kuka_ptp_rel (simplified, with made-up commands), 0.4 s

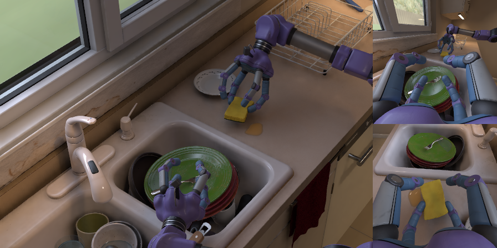R joints 28 47 66 -125 112 -159, 643 -484 77, 32 70 -64, 46 -70 -55, 83, tips 0 -51 179, 52 0 179, 0 52 179, -51 0 179. L joints 49 -5 41 120 -105 78, 736 -64 150, -1 -100 0, -71 1 70, 66, tips 0 43 179, 43 0 179, 0 -43 179, -42 0 179. Camera 502 1104 1362, 15 -74 -66, -98 -17 -3

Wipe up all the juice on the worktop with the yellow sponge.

R: PTP_REL {A1 -2.29, A2 0.36, A3 1.23, A4 2.00, A5 -1.99, A6 0.64}
R: GRIP(81.5)
L: PTP_REL {A1 -0.02, A2 0.00, A3 0.05, A4 0.00, A5 0.00, A6 0.02}
L: GRIP(66.2)
